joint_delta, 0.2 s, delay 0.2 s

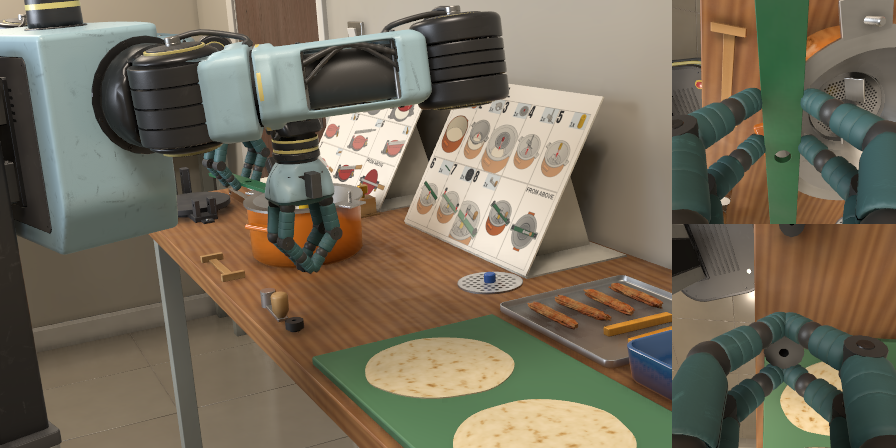R joints 94 38 -100 132 -93 82 -74, 311 -80 125, 0 0 -100, 98 -20 0, 0, tips 19 -2 130, 19 4 130, -19 3 129, -19 -3 130. L joints 108 69 -113 102 -88 77 27, 489 345 150, 10 -1 -99, 99 -9 10, 21, tips 19 17 131, 19 -20 131, -19 -19 131, -19 18 131. Torso joints 770. Base. Camera -392 -1075 490, 59 77 -25, 78 -62 -8

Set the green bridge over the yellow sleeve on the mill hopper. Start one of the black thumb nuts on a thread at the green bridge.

R501500501501501501501501t499503498i500493497m500494497r500507497 L487312521272565524576485t500493498i500512496m500515495r500486495 B500500500
